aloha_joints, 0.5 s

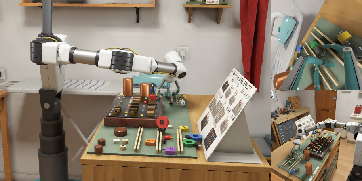R joints 91 16 -102 64 -47 53 -66, 624 199 53, -8 69 -72, 7 -72 -69, 67, tips 0 53 155, 29 17 200, -29 17 200. Torso joints 313. Base. Camera 619 -1799 527, -9 97 -23, 100 9 1
[1.590, 0.279, -1.776, 1.123, -0.813, 0.917, -1.145, 0.38, 0.000, 0.053, 0.155, 0.029, 0.017, 0.200, -0.029, 0.017, 0.200, 0.313, 0.000, 0.000, 0.000]

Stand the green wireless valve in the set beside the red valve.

[1.584, 0.276, -1.777, 1.121, -0.816, 0.910, -1.147, 0.30, 0.000, 0.054, 0.155, 0.012, 0.007, 0.201, -0.012, 0.007, 0.201, 0.313, 0.000, 0.000, 0.000]
